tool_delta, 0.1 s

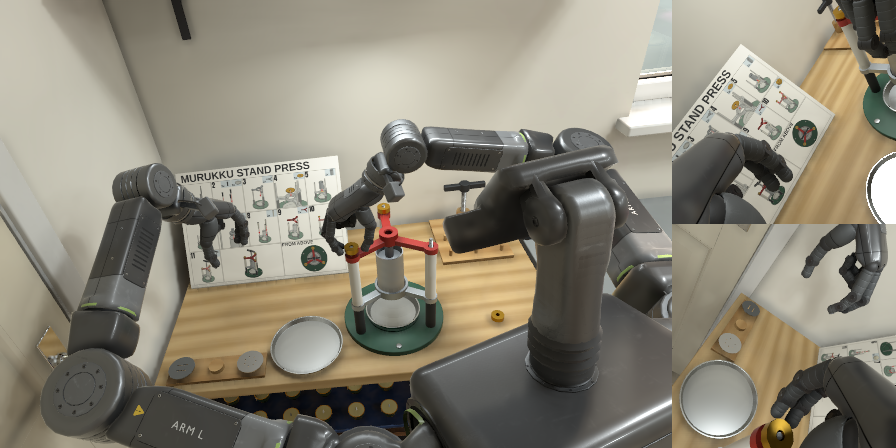R -30 544 693, 1 100 0, -100 1 8, 32, tips 15 24 124, 24 71 125, 6 70 125, -10 40 65, -22 39 59. L -267 523 690, 0 100 0, -47 0 -88, 59, tips 15 -10 124, 24 -84 125, 7 -84 125, -10 -41 66, -21 -39 60. Base. Camera 794, -6 58 82, 99 11 0

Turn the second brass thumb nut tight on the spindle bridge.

R500500500499500449500t500501500i500500500m500500500r500500499l500500500 L500500500500500500499t500500500i500500500m500500500r500500500l500500500 B500500500
